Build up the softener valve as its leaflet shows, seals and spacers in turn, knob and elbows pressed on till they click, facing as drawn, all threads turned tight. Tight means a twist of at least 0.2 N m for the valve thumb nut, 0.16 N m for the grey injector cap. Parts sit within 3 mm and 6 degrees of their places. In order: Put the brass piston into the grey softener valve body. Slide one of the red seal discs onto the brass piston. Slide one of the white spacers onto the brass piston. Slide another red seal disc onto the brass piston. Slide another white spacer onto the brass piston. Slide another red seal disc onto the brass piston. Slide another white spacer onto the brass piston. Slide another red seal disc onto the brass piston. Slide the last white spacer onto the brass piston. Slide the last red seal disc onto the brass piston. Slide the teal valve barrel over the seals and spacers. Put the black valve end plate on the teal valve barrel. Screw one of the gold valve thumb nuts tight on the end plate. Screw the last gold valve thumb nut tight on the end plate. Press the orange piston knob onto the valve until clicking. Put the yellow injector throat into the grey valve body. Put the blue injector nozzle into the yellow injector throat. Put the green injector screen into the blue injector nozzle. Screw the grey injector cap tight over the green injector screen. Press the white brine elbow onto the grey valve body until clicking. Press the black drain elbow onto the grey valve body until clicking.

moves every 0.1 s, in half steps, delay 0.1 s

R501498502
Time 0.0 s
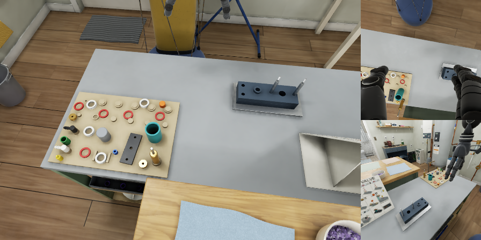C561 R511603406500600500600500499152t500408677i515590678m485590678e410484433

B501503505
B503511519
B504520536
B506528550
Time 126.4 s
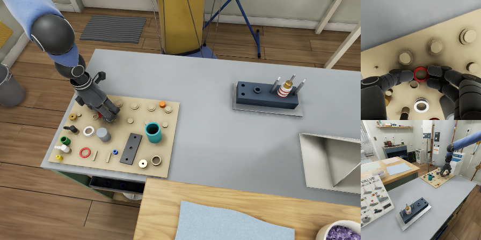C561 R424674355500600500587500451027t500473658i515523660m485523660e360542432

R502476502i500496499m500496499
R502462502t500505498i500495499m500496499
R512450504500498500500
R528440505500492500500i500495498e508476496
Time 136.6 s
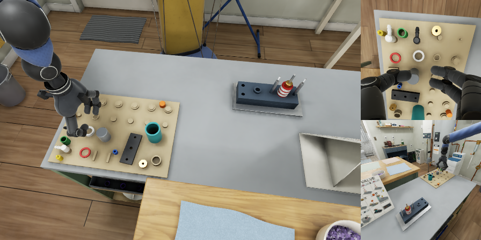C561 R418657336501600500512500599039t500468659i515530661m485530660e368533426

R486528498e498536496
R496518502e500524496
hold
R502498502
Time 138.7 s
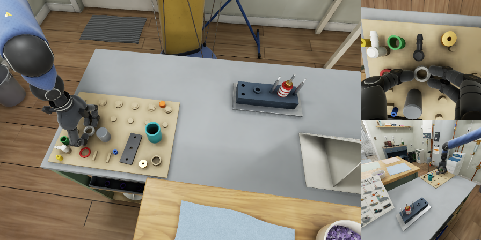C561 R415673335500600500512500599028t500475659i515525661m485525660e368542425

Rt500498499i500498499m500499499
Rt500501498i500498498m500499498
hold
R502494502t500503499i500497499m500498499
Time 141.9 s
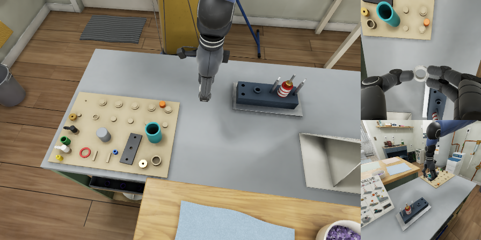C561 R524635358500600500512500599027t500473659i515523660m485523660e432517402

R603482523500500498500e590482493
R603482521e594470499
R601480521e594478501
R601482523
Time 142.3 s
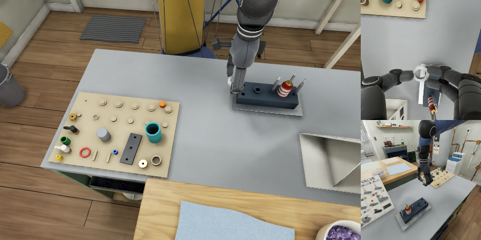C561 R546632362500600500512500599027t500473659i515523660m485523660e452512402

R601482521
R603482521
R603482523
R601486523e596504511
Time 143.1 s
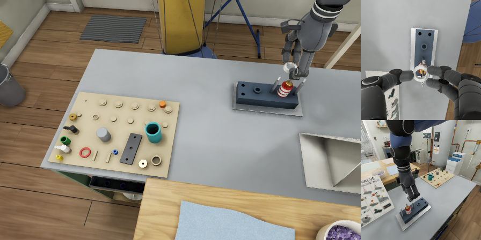C561 R589629371500600500512500599027t500473659i515523660m485523660e490514406

R522544505
R508548504
R502546502
R502532502
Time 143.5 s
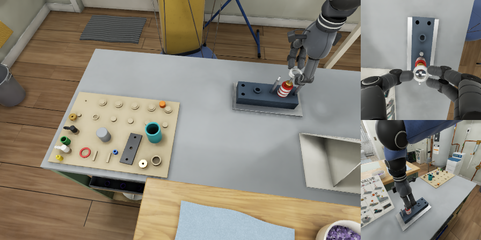C561 R593639372500600500512500599027t500473659i515523660m485523660e493521405

R502522504
R500510504
R500502502
hold
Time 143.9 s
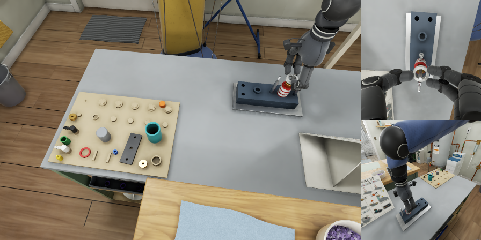C561 R593643372501600500512500599027t500473659i515523660m485523660e493524404

hold
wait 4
R502504504496500500500e510502502
R502510504494500500500e510502502
R500514504
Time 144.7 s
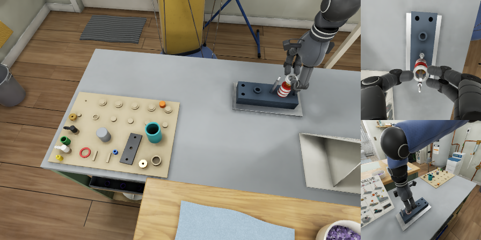C561 R593644372501600498512502599027t500473659i515523660m485523660e494523404

R500514504498500500500
R500514502
R500512502
R500512502
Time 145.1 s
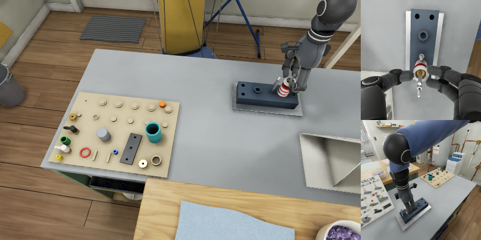C561 R593648372501600497512503599027t500473659i515523660m485523660e494525404

R502510504t500506497i500496499m500496498
R502506504
hold
hold
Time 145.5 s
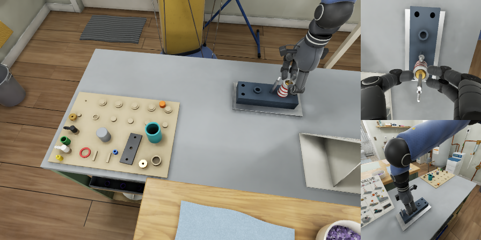C561 R593650372501600497512503599027t500474659i515523661m485523660e494526404

hold
Rt500503499i500498499m500498499
Rt500500501i500499500m500499500
Rt500498500i500502500m500502500
R500496502t500497500i500503500m500503500
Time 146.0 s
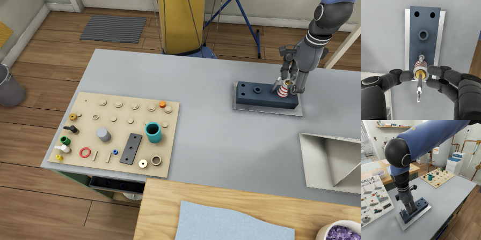C561 R593650372501600497512503599027t500473659i515523661m485523660e494526404

R500488502t500495499i500506500m500505500
R500478502i500507500m500506500
R500460502
R494444500i500503499
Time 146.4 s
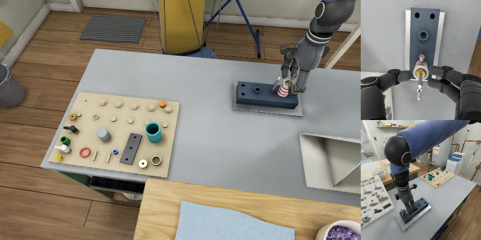C561 R593647372501600497512503599037t500469659i515529661m485528660e493524404

R480436495
R462440491500498502500
R437456484
R419476477e434480492
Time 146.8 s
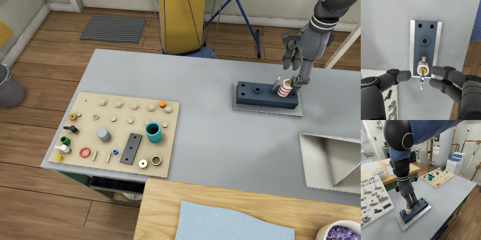C561 R587634370500600496511504599039t500468658i515530660m485530660e484516404

R409496475e426494488
R405506473e422502489
R403512473502500500500e422508489
R403512473e422506493
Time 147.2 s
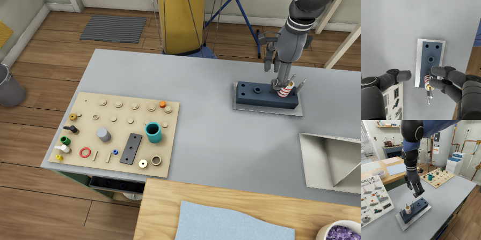C561 R566634363501600497511503599039t500468658i515530660m485530660e465514401

R403510473
R403510473500498502500
R403510473
R403512473
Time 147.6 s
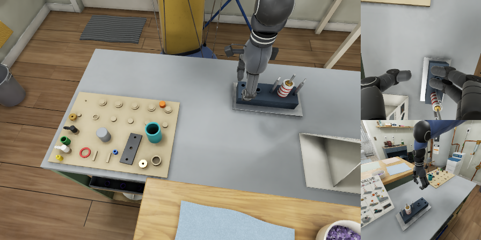C561 R544637356500600497510503599039t500468658i515530660m485530660e447515401

R403512473e430508504
R403510473e434506506
R403508471502500500500e434506508
R401510471
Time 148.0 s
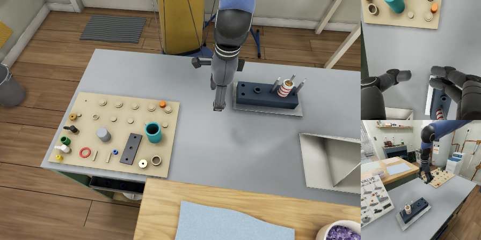C561 R523640350501600498510502599039t500468658i515530660m485530660e431516402

R403510473
R403510473500498502500
R403510473
R403510473e446508514
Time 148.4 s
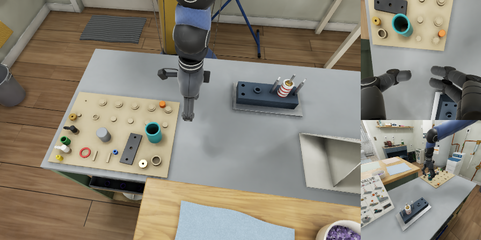C561 R501643343501600499509501600039t500468658i515530660m485530660e417518405

R403512473e450508514
R405510473e444530512
R403510473e440544512
R401512473500498500500e446534514
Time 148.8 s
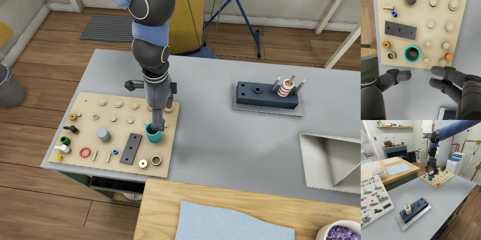C561 R479646336500600499509501600039t500468658i515530660m485530660e403522408

R403510471e458518513
R403510473
R405508473
R403510473500500502500
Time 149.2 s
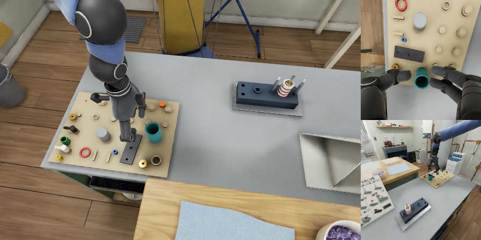C561 R458649329501600499508501600039t500468658i515530660m485530660e393525412

R403510471e468536509
R401510473e468540509
R401512473e478528507
R405512473e488522502
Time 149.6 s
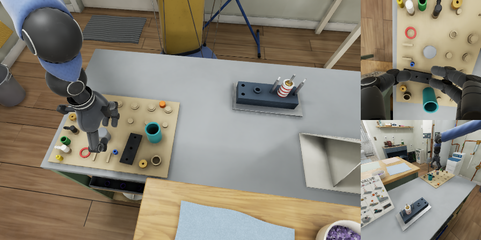C561 R436653322501600500508500600039t500468658i515530660m485530660e386531415

R415518477500498502500e498520498
R427526480e500530496
R452532486e498540496
R470536493e500546494
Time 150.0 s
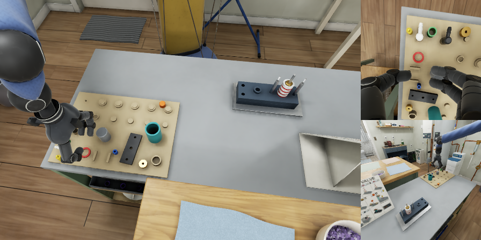C561 R418658316501600500507500600039t500468658i515530660m485530660e384536415

R486526498e506538492
R496516502
R502504502498500500500
hold
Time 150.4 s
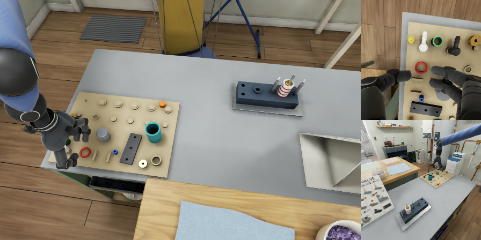C561 R415664315500600500507500600039t500468658i515530660m485530660e384540415

hold
hold
hold
R502510504
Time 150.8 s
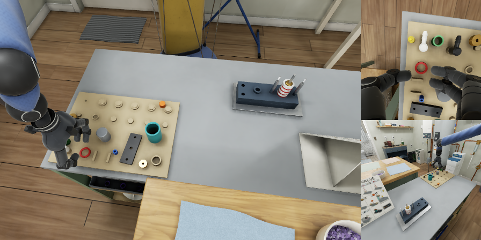C561 R415664315501600500507500600039t500468658i515530660m485530660e384540415

R502524504
R502534504
R502536502
R502530502
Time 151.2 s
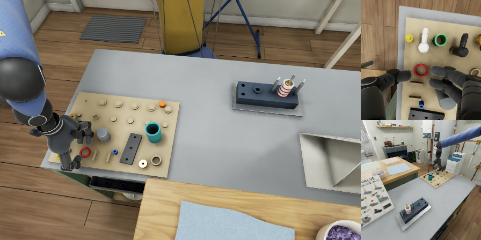C561 R415672315500600500507500600039t500468658i515530660m485530660e385544414

R502518502
R502506504
hold
hold
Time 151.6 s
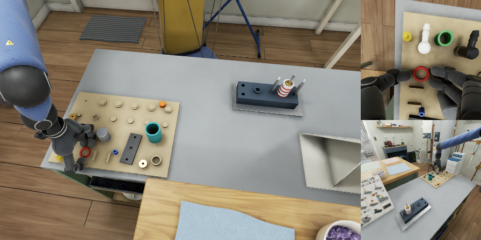C561 R415674315501600500507500600039t500468658i515530659m485529660e385546413

Ri500500501
Rt500506501i500496501m500496501
Rt500506500
R500496502i500495500m500495500
Rt500503500i500495500m500495500
Rt500502500i500495500m500495500
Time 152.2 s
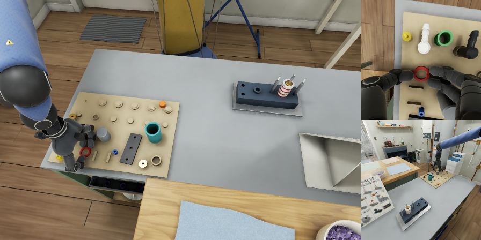C561 R415674315501600500507500600029t500474659i515526660m485525660e385546413

Rt500502500i500495500m500495500
Rt500499499i500500499m500499499
Rt500501498i500499498m500498498
Rt500503497i500498498m500497498
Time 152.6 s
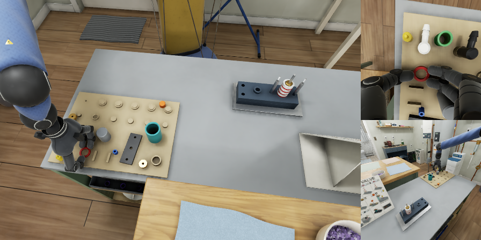C561 R415674315501600500507500600028t500473659i515524660m485523660e385546413

R502490502
R502482504t500504499i500496499m500496499
R502468504
R502454504
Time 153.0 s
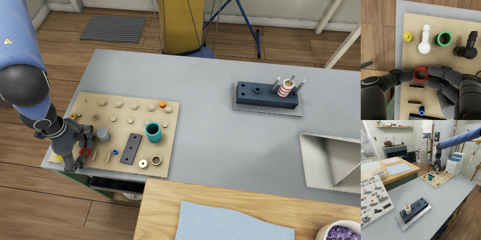C561 R415673315501600500507500600027t500474658i515524659m485523660e384544414

R504436502t500505498
R510426506e506466500
R526426511
R547434517
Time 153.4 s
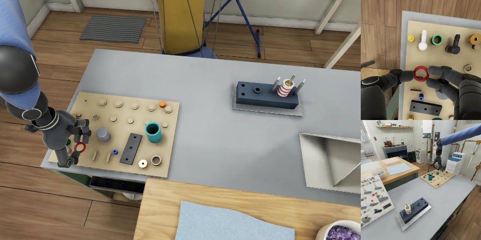C561 R417659316501600499507501600027t500474658i515523660m485523660e382536416

R569452524
R589466527
R599478531502502500500
R603482533e533490483
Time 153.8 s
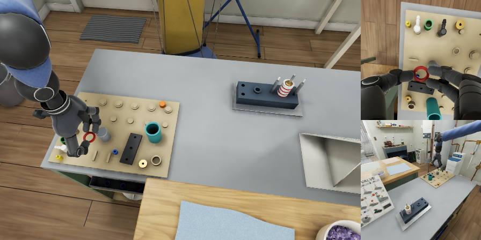C561 R433650321500600499507501600027t500474658i515523660m485523660e385532415

R603482535
R601482533
R601482533
R601482533
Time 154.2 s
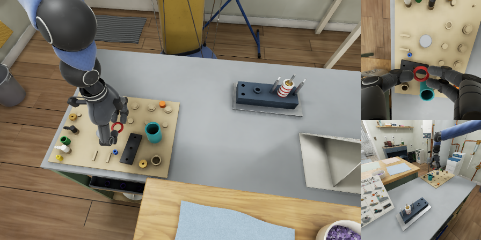C561 R455647328500600499508501600027t500474658i515523660m485523660e392530412

R601482533500502500500e547494478
R603482533e549496478
R603482533e555490478
R601482533e565472480
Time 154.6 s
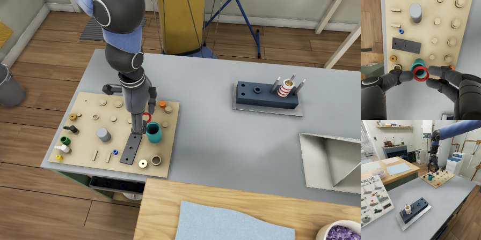C561 R477643335500600499509501600027t500474658i515523660m485523660e403527407

R603480533e565472482
R601482533e561486482
R601484533502502498500e565496480
R601482533
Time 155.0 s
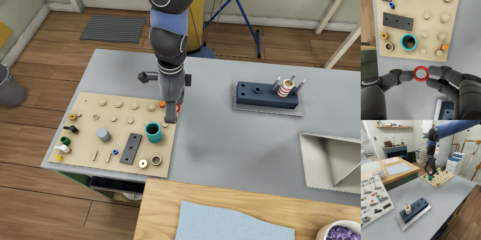C561 R499640342500600499509501600027t500474658i515523660m485523660e417522404

R601482533
R601482533
R603482533e582480489
R601484533500502500500e588464495
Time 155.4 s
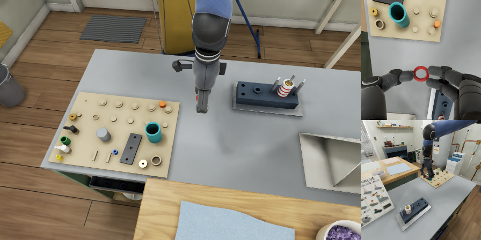C561 R522637349501600500510500600027t500474658i515523660m485523660e433519401

R601482533e584478495
R601482533e580496493
R601482533e580500495
R599482533
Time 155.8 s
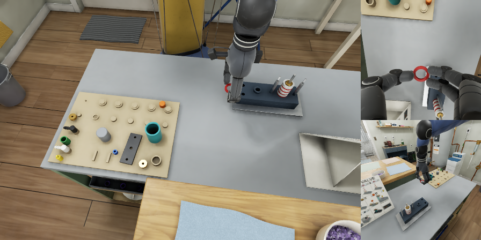C561 R544634356500600500511500599027t500474658i515523660m485523660e451515401

R601482533
R601484533
R603484535498502498500e594486511
R601482533e599472519
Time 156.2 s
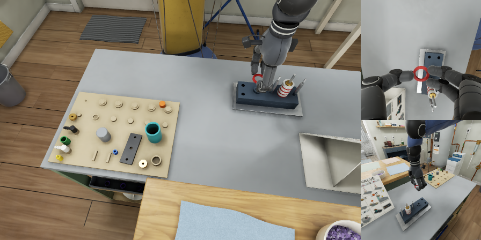C561 R566631363500600500511500599027t500474658i515523660m485523660e470513402

R601484533e597486519
R595492531
R577508526
R557524518500502500500
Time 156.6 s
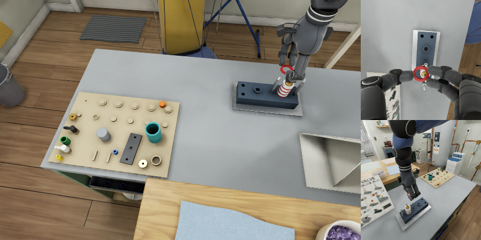C561 R587629370501600499512500599027t500474658i515523660m485523660e488512406

R534540513t500504499i500496499m500495498
R518548507
R506546504
R500540504
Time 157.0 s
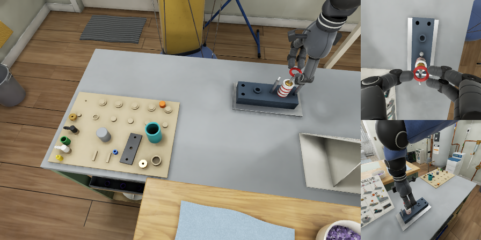C561 R593638372500600500512500599027t500473659i515523660m485522660e494519406

R500528502
R502518502
R502508504
hold
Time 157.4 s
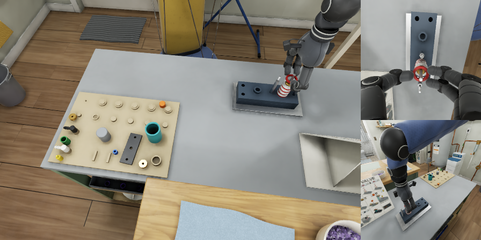C561 R593645372500600500512500599027t500473659i515523660m485522660e494523405

hold
hold
hold
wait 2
R502502502496500502500
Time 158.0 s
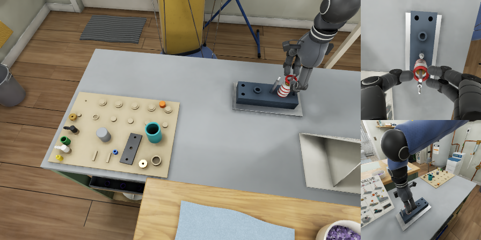C561 R593645372501600500512500599027t500473659i515523660m485522660e494523405

R502506502494500504500
R504508504492500504500
R502508504492500504500
R500512504
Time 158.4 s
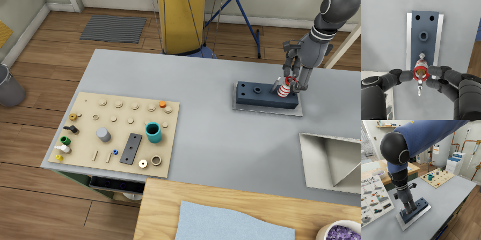C561 R593647372498600495512506599027t500473659i515523660m485522660e497523406

R500514502498500502500
R500508502
Re510498504
hold
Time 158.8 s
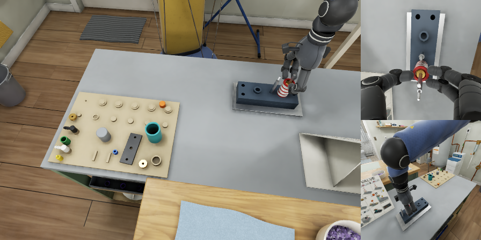C561 R593649372497600494512506599027t500473659i515523660m485522660e498523406

hold
Rt500504498i500498499m500497498
Rt500501500i500499500m500499500
R502498502500498500500t500499500i500501500m500501500
